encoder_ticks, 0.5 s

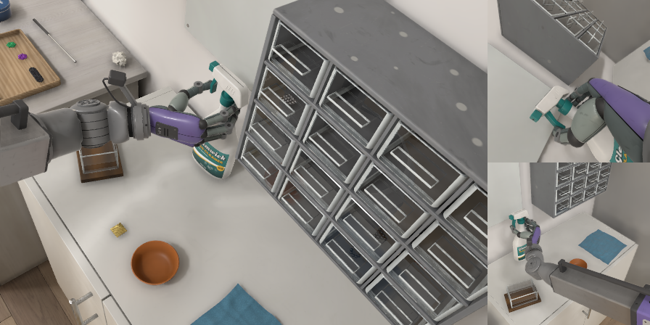R joints -89 72 249 64 42 33, 179 892 194, 2 100 6, 100 -2 0, 54, tips 18 13 122, 21 82 123, 5 81 122, -12 81 120, -25 81 106. Torso joints 630. Camera 519 418 760, -30 55 -78, 74 65 17
1038,2868,249,2775,2525,2425,54,18,13,122,21,82,123,5,81,122,-12,81,120,-25,81,106,630

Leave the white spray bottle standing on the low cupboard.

1035,2856,240,2767,2533,2439,62,17,7,122,21,88,123,4,87,123,-12,88,120,-27,86,105,629
